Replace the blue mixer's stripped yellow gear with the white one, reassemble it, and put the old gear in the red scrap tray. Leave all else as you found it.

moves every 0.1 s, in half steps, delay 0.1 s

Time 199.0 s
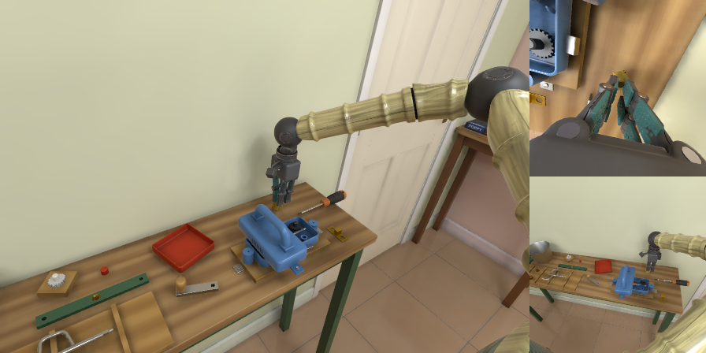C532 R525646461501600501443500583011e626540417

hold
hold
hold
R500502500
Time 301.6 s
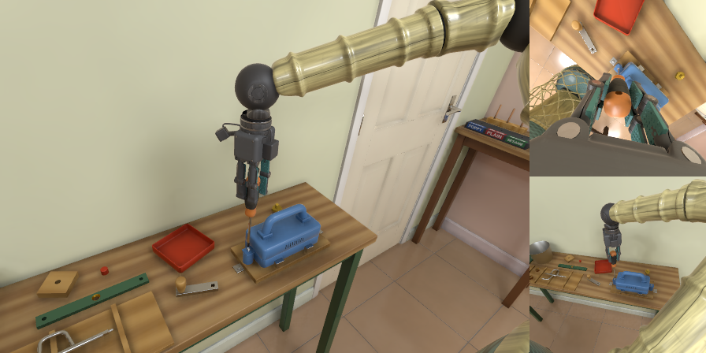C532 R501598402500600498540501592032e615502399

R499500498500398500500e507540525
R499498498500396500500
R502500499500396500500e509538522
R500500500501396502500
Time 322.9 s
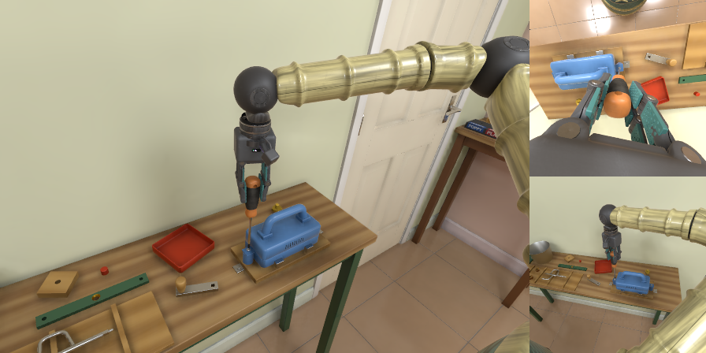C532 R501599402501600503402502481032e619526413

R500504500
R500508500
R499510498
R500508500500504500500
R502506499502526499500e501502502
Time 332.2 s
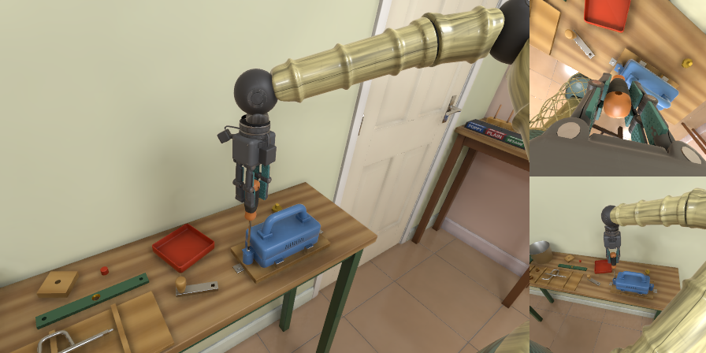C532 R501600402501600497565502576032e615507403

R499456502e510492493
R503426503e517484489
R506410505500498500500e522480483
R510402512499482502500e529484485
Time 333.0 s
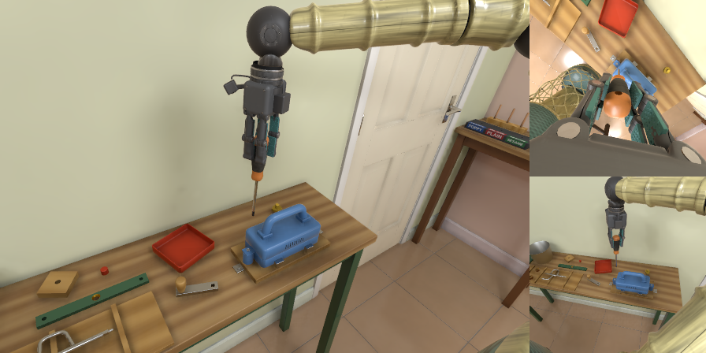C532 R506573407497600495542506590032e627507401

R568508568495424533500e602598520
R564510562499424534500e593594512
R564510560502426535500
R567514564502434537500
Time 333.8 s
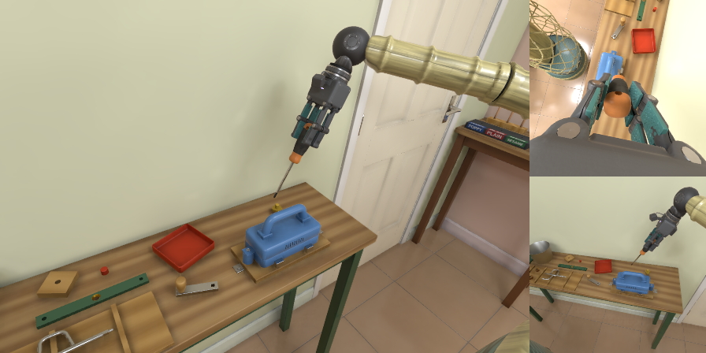C532 R536579437462588472445503583032e666545404

R568528568483500526500e545558485
R568534570483500526500e539552484
R564538569483502526500
R560548562483502526500
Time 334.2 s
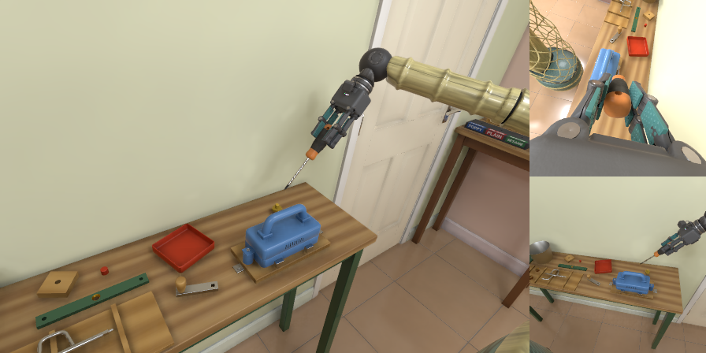C532 R551585452446575461443502582032e676557401

R551562552485500525500
R544578543485500525500
R538584539485502525500
R538584537484502523500
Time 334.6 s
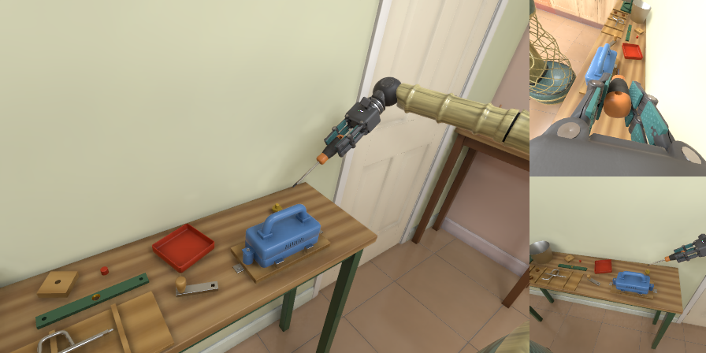C532 R563599464433557452443501582032e679565400

R537586535484502523500
R533590534484500523500
R528590531485500525500
R526592530485502525500
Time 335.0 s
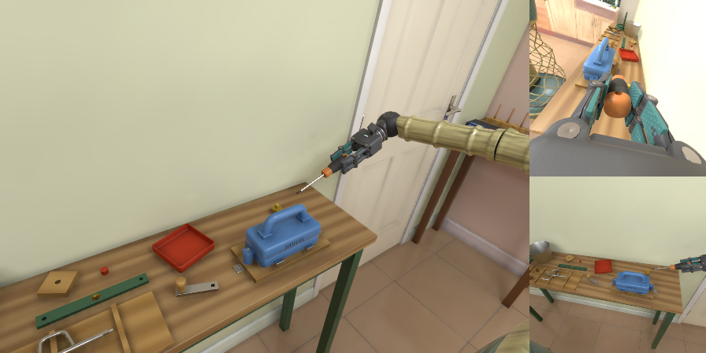C532 R571618473424537447443501582032e676572402

R525592528484502523500
R521586521487500520500e448562530
R510576514490500515500e451560525
R504564505493502510500
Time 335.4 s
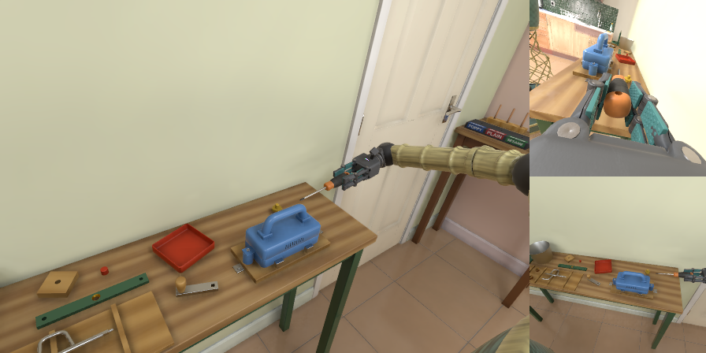C532 R578638480419516444443500582032e666582408

R498552499
R496544495501500502500
R494536493
R494526493
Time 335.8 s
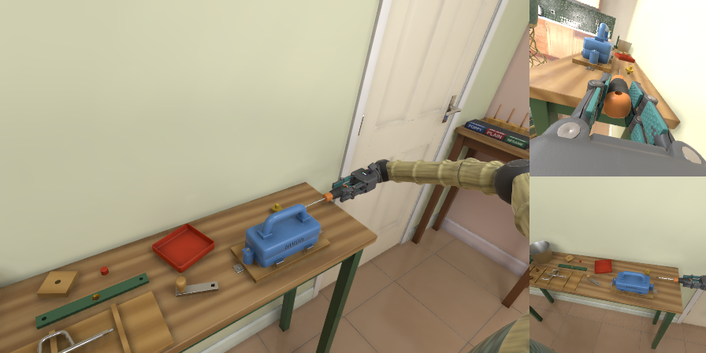C532 R579651482418509444444500583032e661589411

R494510493
R496500495
hold
R497500497498500501500
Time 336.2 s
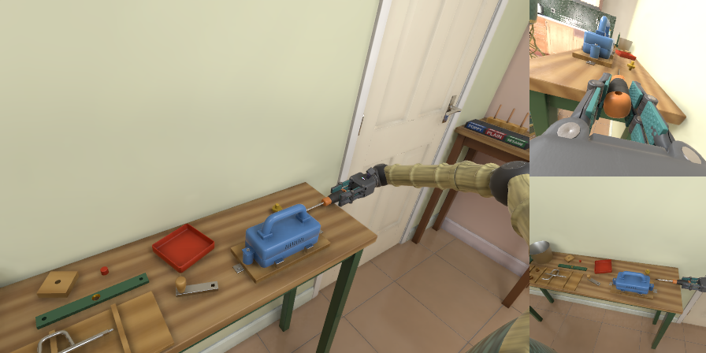C532 R579655481418510444444499583032e660590411

hold
R499500498
R502502499
R502504499
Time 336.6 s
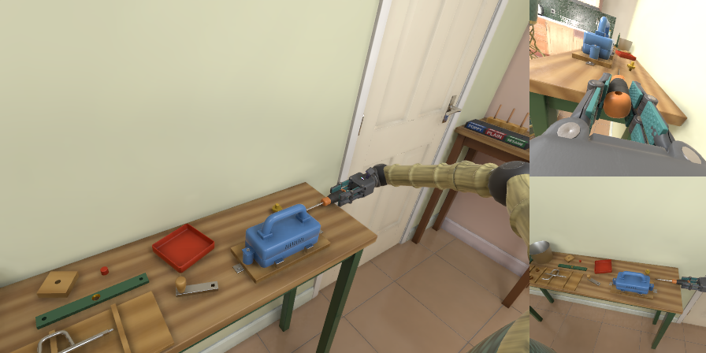C532 R578655481418509444444500583032e659590411

R502508499
R502508499
R502508499
R502508499
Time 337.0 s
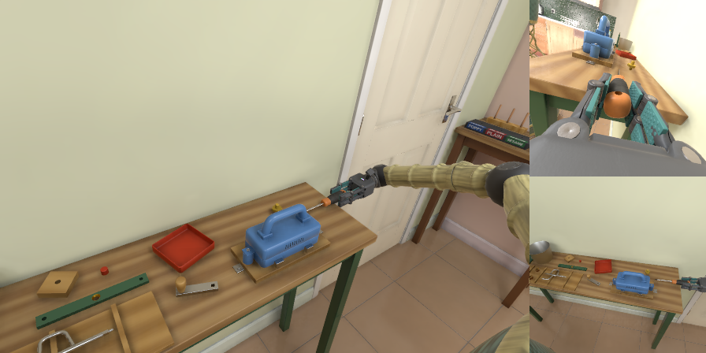C532 R578656481418510444444500583032e658591412

hold
R502500499
hold
hold
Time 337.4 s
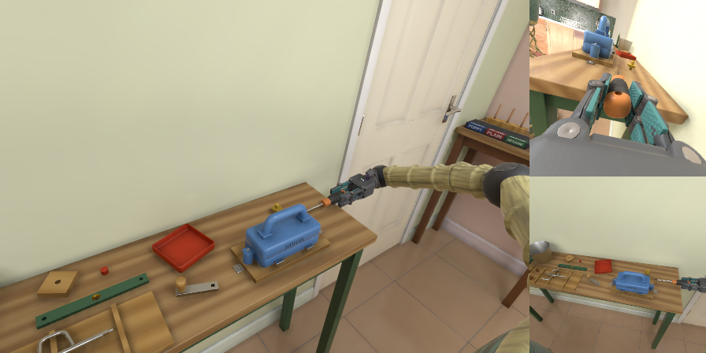C532 R579656481418509444444500583032e657592412

hold
R500502500
hold
R500502500500500500520
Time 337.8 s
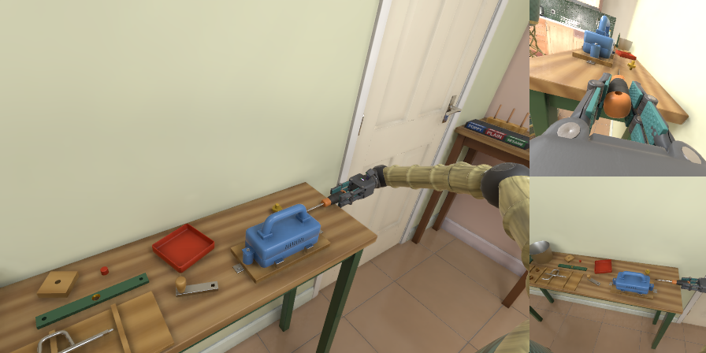C532 R579656481418509444444500583032e657593412

hold
hold
R499498498
hold
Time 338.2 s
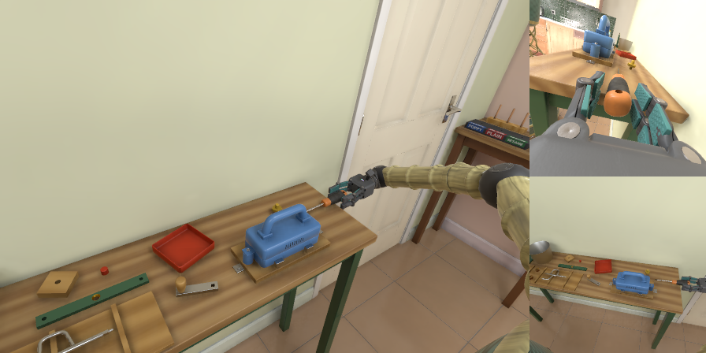C532 R579657481418509444444500583052e656593412

hold
hold
hold
hold
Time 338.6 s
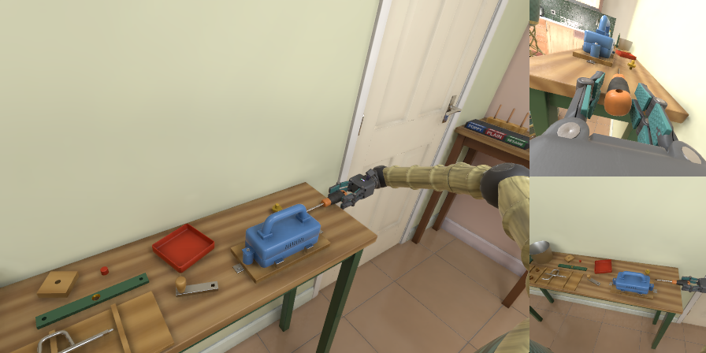C532 R579657481418509444444500583052e657593412

hold
R494496493
R492494494
hold
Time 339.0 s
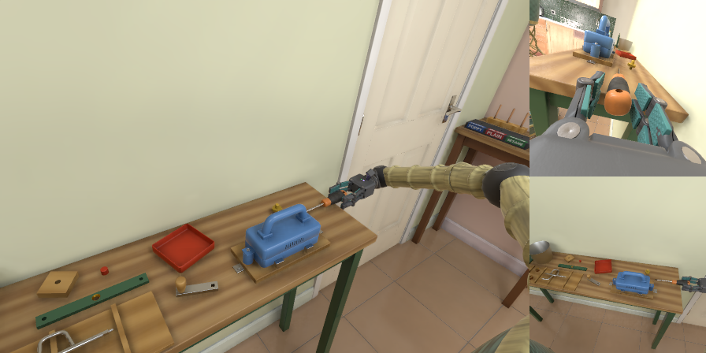C532 R579656481418509444444500583052e657592412

hold
hold
R498498494504500493500
R498498494509500487500
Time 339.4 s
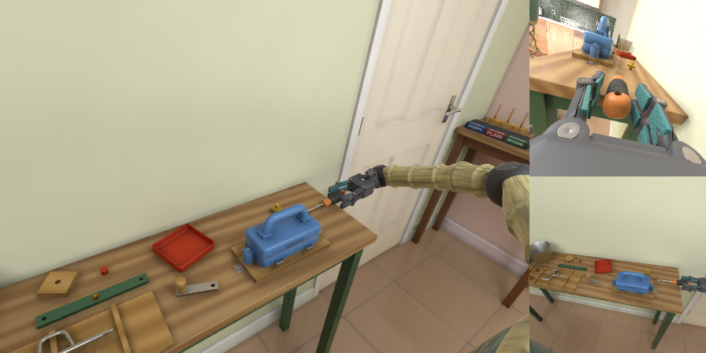C532 R578656481418509444444500583052e658592412

R496498495515502479500
R494498495519502473500
R494496495521500471500
R497496497520500469500
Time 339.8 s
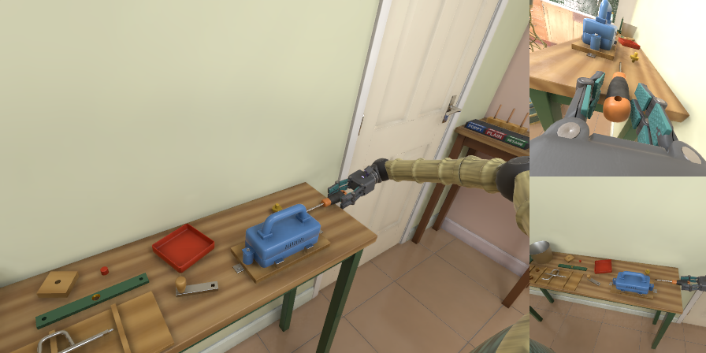C532 R578656480420526446444500583052e663585410

R494496495520500467500
R494496495522500469500
R494498495522500469500
R494498495520500469500
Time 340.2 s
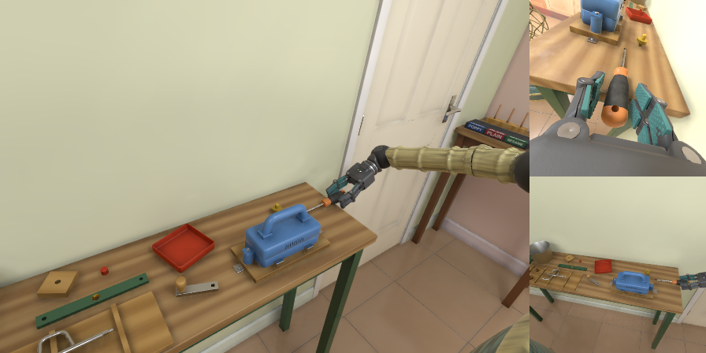C532 R577655480429551452445500583052e668577407

R496500495520500469500
R496500495520500469500
R496498495520500469500
R494500495520500469500
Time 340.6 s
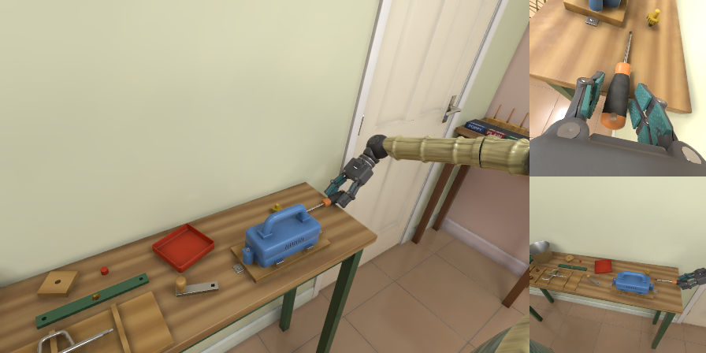C532 R576655479443573462445500583052e670571406

R495500497520498469500e496484501
R497500497520498469500
R497500497520500469500
R499502498520500469500
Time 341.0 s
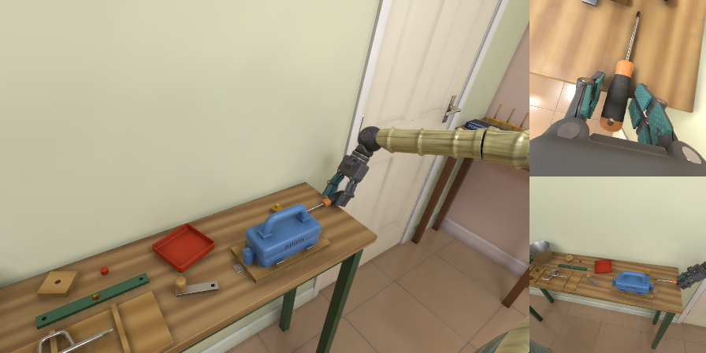C532 R575654479462589474445500583052e670566405

R500502500520500469500
R500502500520500469500
R500500500521500471500
R499500498517500474500
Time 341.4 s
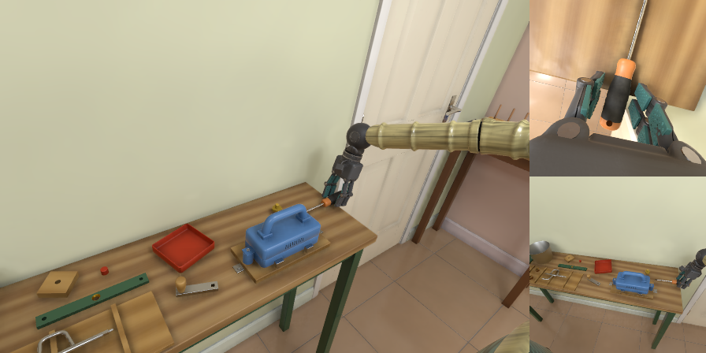C532 R575655478484598489445500583052e667560406

R497498497513500480500
R497496497510500485500
hold
hold
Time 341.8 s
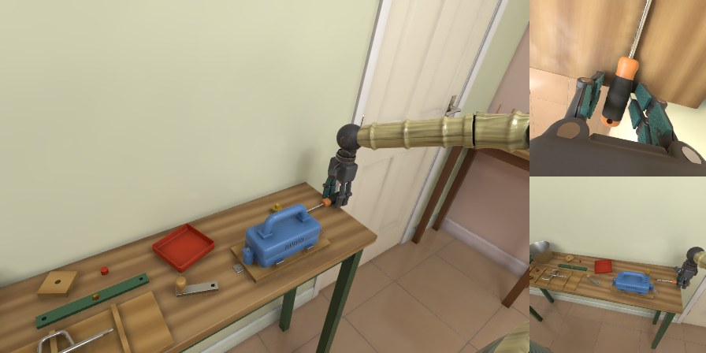C532 R575654478499600500445500584052e663555408

R500500500
hold
hold
hold
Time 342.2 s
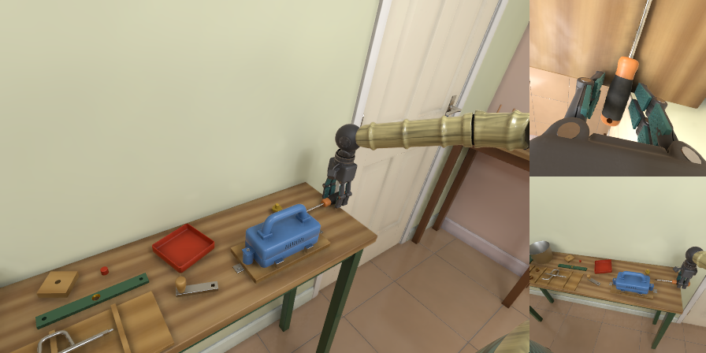C532 R575655478500600500445500584052e662555408

R502500499
R502502499
hold
hold
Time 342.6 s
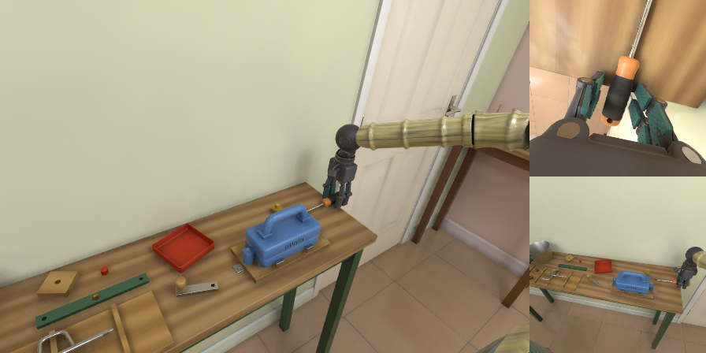C532 R575655478500600500445500584052e663555408

hold
R502496501e504504499
R504494505e504506499
R503496503
hold
